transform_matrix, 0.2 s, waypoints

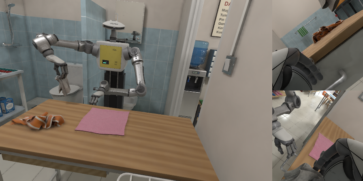R 642 -195 1028, 0 0 -100, 0 100 0, 8, tips 17 41 133, 25 64 135, 6 65 135, -11 59 131. L 531 -19 767, 47 -4 -88, -88 8 -47, 32, tips 15 -27 134, 25 -75 135, 6 -75 136, -11 -76 131. Base. Camera 1542 387 1322, -94 -7 -34, -11 99 10
right matrix: -1.000 0.005 0.005 0.642 0.005 1.000 0.004 -0.195 -0.005 0.004 -1.000 1.028; gripper: 0.008; thumb: 0.017 0.041 0.133; index: 0.025 0.064 0.135; middle: 0.006 0.065 0.135; ring: -0.011 0.059 0.131
left matrix: -0.086 -0.879 0.469 0.531 -0.996 0.078 -0.037 -0.019 -0.004 -0.470 -0.883 0.767; gripper: 0.032; thumb: 0.015 -0.027 0.134; index: 0.025 -0.075 0.135; middle: 0.006 -0.075 0.136; ring: -0.011 -0.076 0.131
base: 0.000 0.000 0.000

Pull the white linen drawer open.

right matrix: -1.000 0.003 0.004 0.642 0.004 1.000 0.005 -0.195 -0.004 0.005 -1.000 1.028; gripper: 0.000; thumb: 0.019 0.060 0.126; index: 0.023 0.052 0.131; middle: 0.006 0.058 0.132
left matrix: -0.087 -0.879 0.468 0.550 -0.996 0.078 -0.040 -0.018 -0.001 -0.470 -0.883 0.733; gripper: 0.031
